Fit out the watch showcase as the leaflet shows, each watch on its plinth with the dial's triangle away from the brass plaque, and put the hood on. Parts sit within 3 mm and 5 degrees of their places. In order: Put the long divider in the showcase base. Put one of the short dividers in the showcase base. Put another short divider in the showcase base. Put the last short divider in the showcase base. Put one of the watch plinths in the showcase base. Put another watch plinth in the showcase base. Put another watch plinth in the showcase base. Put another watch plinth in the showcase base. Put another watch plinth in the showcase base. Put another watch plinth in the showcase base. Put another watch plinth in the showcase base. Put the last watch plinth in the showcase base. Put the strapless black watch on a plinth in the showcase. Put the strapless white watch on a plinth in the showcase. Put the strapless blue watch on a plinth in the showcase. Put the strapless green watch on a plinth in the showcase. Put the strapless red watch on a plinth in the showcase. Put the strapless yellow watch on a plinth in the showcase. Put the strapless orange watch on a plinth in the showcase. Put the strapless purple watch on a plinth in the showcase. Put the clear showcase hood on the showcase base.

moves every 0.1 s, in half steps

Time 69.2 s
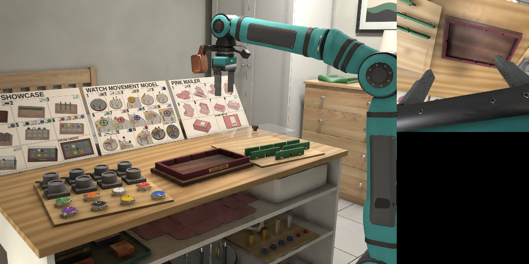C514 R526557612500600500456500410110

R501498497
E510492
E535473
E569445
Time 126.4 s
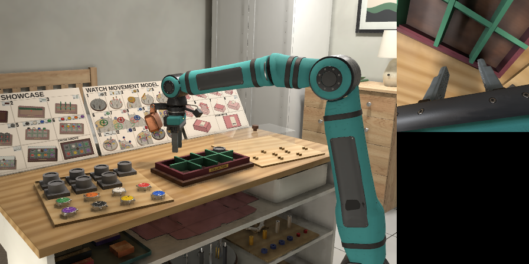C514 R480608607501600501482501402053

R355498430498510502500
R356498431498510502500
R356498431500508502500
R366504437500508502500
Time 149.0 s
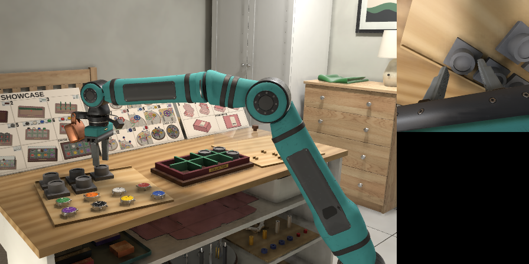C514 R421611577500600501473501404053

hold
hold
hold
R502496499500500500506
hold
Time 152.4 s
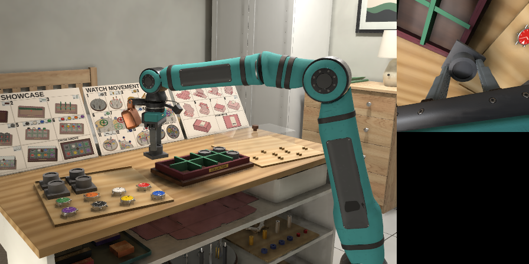C514 R469601589499600500481500402047

R662496537502492498500
R663496537500492498500
R665496536500492500500
R662496537500492500500
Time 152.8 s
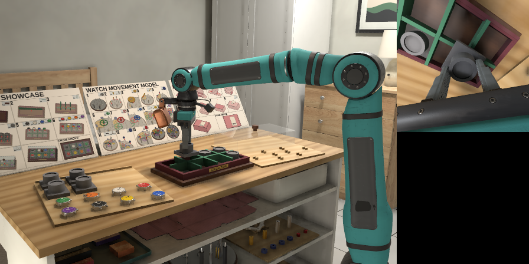C514 R492601594500600500485500401047

R655498533
R640500531502494498500
R610508524502494498500
R577514517
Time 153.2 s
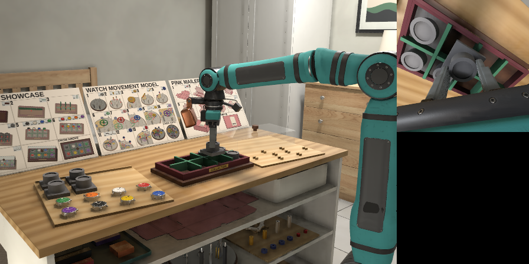C514 R517602600500600500489500401047

R543516509
R521514504
hold
hold
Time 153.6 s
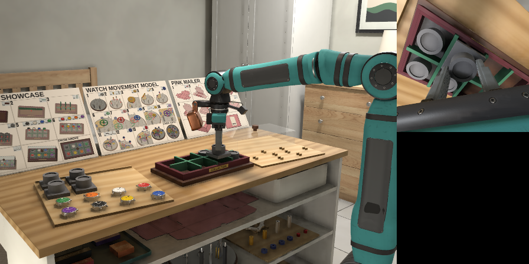C514 R521604601500600500490500400047

hold
R500498498
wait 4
R502498498
hold
hold
R500500496
R500504496
R500508498
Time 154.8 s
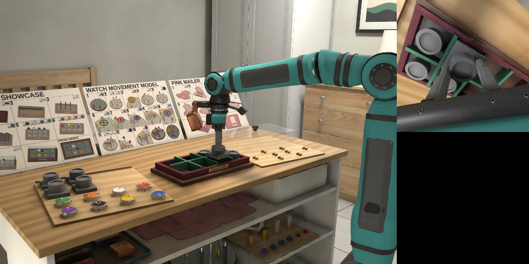C514 R521605601500600500490500401047

R502510500
R500514500
R500516500
R500522500
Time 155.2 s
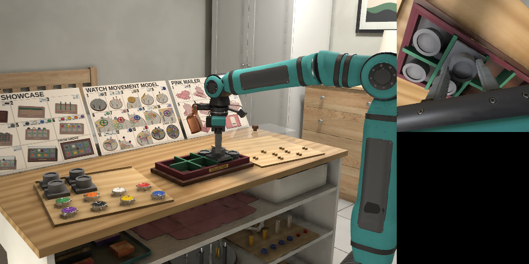C514 R521607601500600500490500401047

R500526500
R502528498
R502528498
R502522498
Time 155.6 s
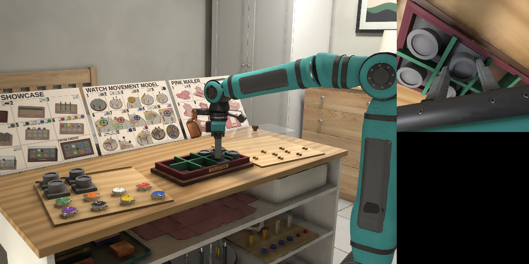C514 R521612601500600500490500401047

R502514498
hold
R502502498
hold
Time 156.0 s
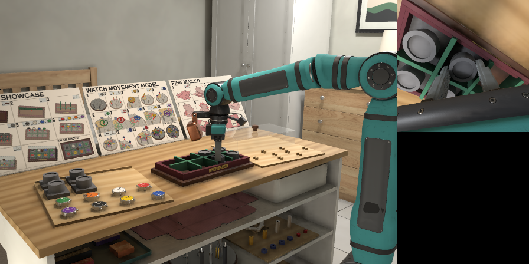C514 R521614601500600500490500401047

hold
R502500500500500500514
R502500500500500500506
hold
